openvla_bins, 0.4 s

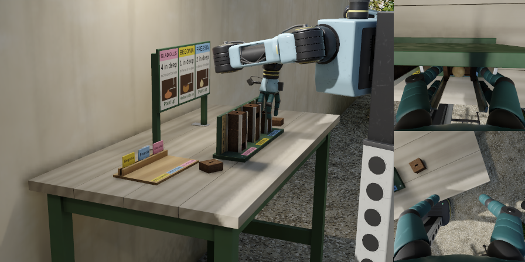R 573 -266 2205, -18 90 40, 73 -16 67, 69, tips 19 -43 131, 19 43 131, -19 92 115, -19 -92 115. L 266 -66 2018, -6 98 20, 42 -16 89, 52, tips 19 34 132, 19 -34 133, -19 -43 131, -19 43 131. Base. Camera 498, 0 -97 -24

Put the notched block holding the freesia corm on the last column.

128 128 128 128 128 128 158 128 128 128 128 128 128 128 128 128 128 128 128 128 128 128 128 128 128 142 128 143 128 128 116 128 128 128 128 128 128 128 128 128 128
